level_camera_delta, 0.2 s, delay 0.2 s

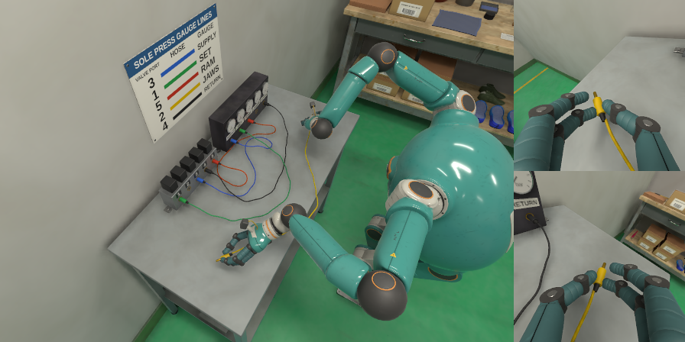R 236 861 969, 3 54 84, 95 -29 15, 11, tips 0 -12 147, 12 22 146, -12 10 144. L -83 861 366, -80 54 -24, -10 27 96, 11, tips 0 12 146, 12 -23 146, -12 -10 144. Base. Camera 945, 0 78 62, 100 -1 0

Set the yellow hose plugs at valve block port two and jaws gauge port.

R426502520499447501489t500514494i500500500m500481490 L470502600500541500489t500488495i500499500m500519491 B500500500
